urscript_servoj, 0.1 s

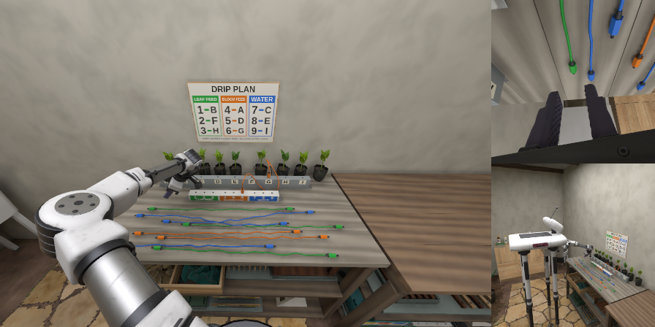R joints -61 105 108 86 -71 -88 57, 781 343 922, 2 62 -79, -99 -9 -9, 27. Torso joints 625. Base. Head 0 34. Camera 258 0 1435, 83 0 -57, 0 -100 0
servoj([-1.0725, 1.8309, 1.8831, 1.5027, -1.2338, -1.5357, 1.0011])
rq_move(193)
set_torso([0.625])
set_base([0.000, 0.000, 0.0000])
set_head([0.0015, 0.6006])

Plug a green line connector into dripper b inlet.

servoj([-1.0515, 1.7917, 1.9916, 1.4276, -1.1219, -1.4629, 1.1313])
set_base([0.000, 0.000, -0.0003])
set_head([0.0034, 0.6021])
